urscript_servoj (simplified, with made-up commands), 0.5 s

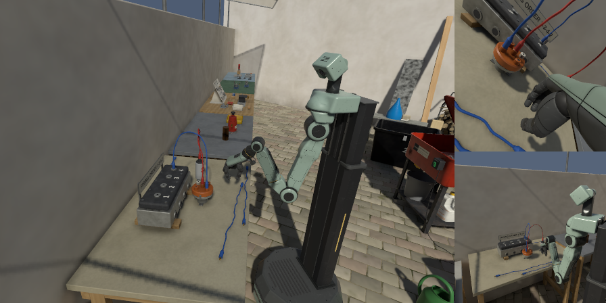R joints 23 7 144 -10 -113 -8, 451 -188 100, -6 -16 -99, 90 -44 1, 27, tips 19 33 149, 31 79 150, 8 79 150, -13 48 79. Torso joints 593. Base. Camera 887 1122 870, -26 -88 -40, -96 27 4
servoj([0.4097, 0.1271, 2.5063, -0.1741, -1.9654, -0.1345])
rq_move(196)
set_thumb([0.019, 0.033, 0.149])
set_index([0.031, 0.079, 0.150])
set_middle([0.008, 0.079, 0.150])
set_ring([-0.013, 0.048, 0.079])
set_torso([0.593])
set_base([0.000, 0.000, 0.0000])

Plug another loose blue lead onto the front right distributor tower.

servoj([0.7956, 0.0837, 2.4976, 0.1991, -1.9509, -0.1954])
set_base([0.000, 0.000, -0.0002])
